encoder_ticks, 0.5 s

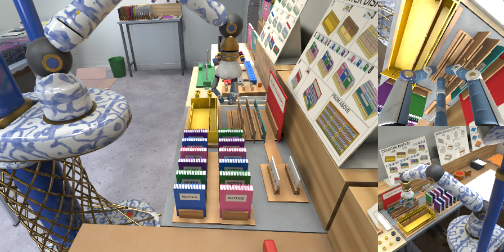R joints -37 49 -31 85 28 54 -1, 567 155 107, -2 -1 -100, 100 -2 -2, 21, tips 0 -19 147, 16 9 146, -16 9 146. Torso joints 574. Base. Camera 498 -624 507, -9 83 -55, 100 6 -6
1628,2607,1698,3019,2369,2668,2040,21,0,-19,147,16,9,146,-16,9,146,574,0,0,2048

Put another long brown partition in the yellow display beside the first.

1702,2735,1724,2829,2379,2709,2051,22,0,-19,147,16,10,146,-16,9,146,574,0,0,2048
